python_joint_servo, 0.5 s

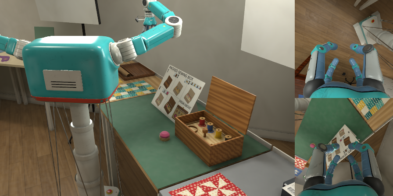R joints 88 68 -54 88 -78 113 -78, 470 -329 475, 0 0 -100, 52 -85 1, 34, tips 0 -24 123, 24 0 123, 0 24 123, -24 0 123. L joints 67 88 -85 129 -98 67 -18, 333 362 199, 1 0 -100, 27 -96 1, 45, tips 0 29 123, 29 0 123, 0 -29 123, -30 0 123. Torso joints 561. Base. Camera -1274 -614 825, 90 17 -40, 17 -99 -3
right.servo_j([1.536, 1.180, -0.949, 1.542, -1.366, 1.966, -1.359])
right.gripper.move(0.034)
right.move_thumb(0.000, -0.024, 0.123)
right.move_index(0.024, 0.000, 0.123)
right.move_middle(0.000, 0.024, 0.123)
right.move_ring(-0.024, 0.000, 0.123)
left.servo_j([1.161, 1.539, -1.476, 2.250, -1.703, 1.162, -0.314])
left.gripper.move(0.045)
left.move_thumb(0.000, 0.029, 0.123)
left.move_index(0.029, 0.000, 0.123)
left.move_middle(0.000, -0.029, 0.123)
left.move_ring(-0.030, 0.000, 0.123)
torso.move(0.561)
base.move(0.000, 0.000, 0.000)

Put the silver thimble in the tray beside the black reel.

right.servo_j([1.536, 1.182, -0.949, 1.546, -1.366, 1.966, -1.358])
right.gripper.move(0.035)
right.move_ring(-0.023, 0.000, 0.123)
left.servo_j([1.161, 1.540, -1.476, 2.252, -1.704, 1.162, -0.313])
left.gripper.move(0.046)
left.move_thumb(0.000, 0.030, 0.123)
left.move_index(0.030, 0.000, 0.123)
base.move(0.063, -0.004, 0.229)
